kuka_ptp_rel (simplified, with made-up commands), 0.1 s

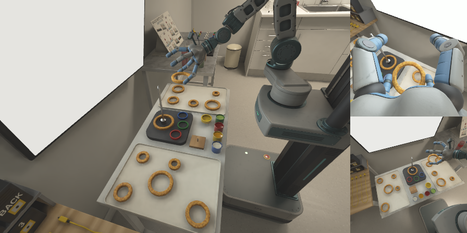R joints 77 -74 12 130 -30 -18 109, 588 -27 261, 77 43 -47, 5 -78 -62, 145, tips 0 -78 158, 78 0 159, 0 86 157, -86 0 157. Torso joints 581. Base. Camera 351 716 632, 25 -69 -67, -96 -29 -6

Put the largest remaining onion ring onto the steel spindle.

PTP_REL {A1 -1.91, A2 0.64, A3 -0.94, A4 -2.62, A5 -0.62, A6 3.53, A7 1.11}
GRIP(130.3)
